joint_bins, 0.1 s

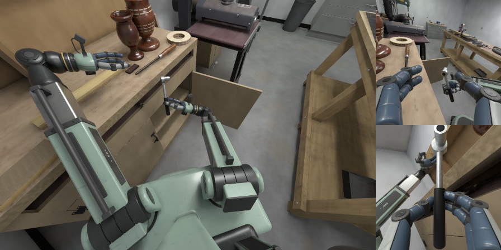R joints 10 68 35 115 -99 11, 505 -32 457, 17 88 44, 88 7 -47, 13, tips 0 -14 145, 12 18 144, -12 15 146. L joints 20 115 107 76 -100 32, 568 108 671, 28 -91 -29, -93 -33 15, 63, tips 0 41 146, 12 -40 146, -12 -40 146. Torso joints 400. Camera 27 -18 967, 51 -14 -85, -26 -96 0

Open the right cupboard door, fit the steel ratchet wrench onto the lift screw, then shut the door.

122 130 133 134 126 128 0 128 128 128 128 128 128 128 128 128 123 128 125 124 127 137 129 128 128 128 128 128 128 128 128 128 128
